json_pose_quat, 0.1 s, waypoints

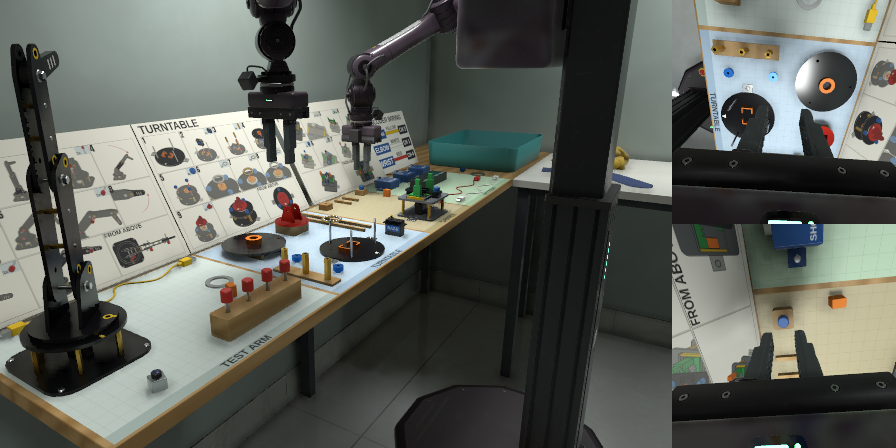R 525 -213 87, 0 0 -100, -100 0 0, 23. L 383 333 214, -1 0 -100, 100 0 -1, 34. Base. Camera -246 1094 387, 53 -79 -30, -84 -55 -1
{"right": {"position": [0.525, -0.213, 0.087], "rotation": [0.003, 0.706, -0.708, 0.000], "gripper": 0.023}, "left": {"position": [0.383, 0.333, 0.214], "rotation": [0.002, -0.708, -0.706, 0.003], "gripper": 0.034}, "base": [0.000, 0.000, 0.000]}

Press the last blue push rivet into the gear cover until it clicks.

{"right": {"position": [0.526, -0.214, 0.078], "rotation": [0.000, 0.709, -0.706, 0.003]}, "left": {"rotation": [0.000, -0.709, -0.706, 0.000]}}
